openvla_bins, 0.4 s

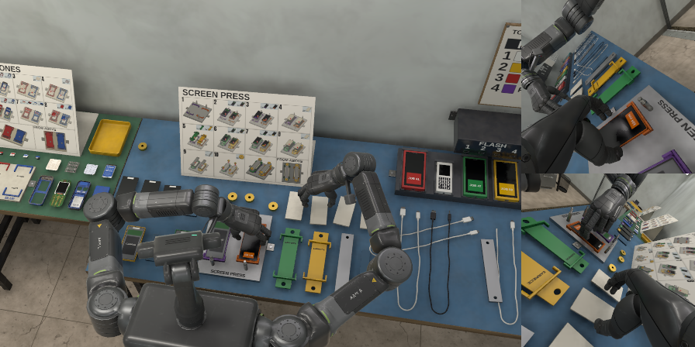R 174 89 1858, 4 57 82, -99 -8 10, 56, tips 15 12 124, 24 82 126, 6 82 125, -10 40 66, -21 39 60. L -29 192 1813, 11 48 87, -98 -10 17, 58, tips 15 -10 124, 24 -83 125, 7 -83 126, -10 -41 63, -21 -40 57. Base. Camera 1635, -6 -57 -82

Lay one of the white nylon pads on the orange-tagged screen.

128 128 128 128 128 128 149 128 128 128 128 128 128 128 128 128 128 128 128 128 128 128 79 103 134 128 128 128 161 128 128 128 128 128 128 128 127 128 128 128 131 128 128 130 128 128 128
